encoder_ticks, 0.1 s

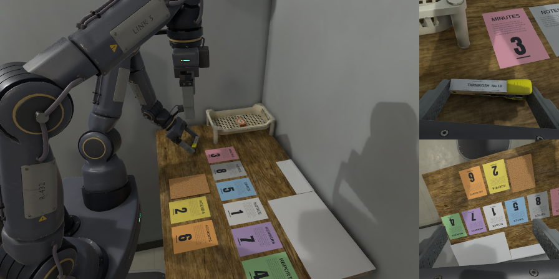R joints -58 32 -19 48 -6 115 39, 376 25 1324, 0 0 -100, 0 100 0, 110. L joints 2 18 -60 134 95 45 28, 357 394 945, 70 -10 -70, -15 -99 0, 98. Torso joints 545. Base. Camera 406 -495 1572, 2 82 -57, 100 -4 -3
1386,2415,1834,2592,1984,3353,2493,110,2071,2256,1367,3571,3132,2565,2365,98,545,0,0,2048

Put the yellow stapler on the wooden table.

1386,2415,1834,2592,1984,3353,2494,110,2092,2286,1378,3571,3158,2588,2340,96,545,0,0,2048
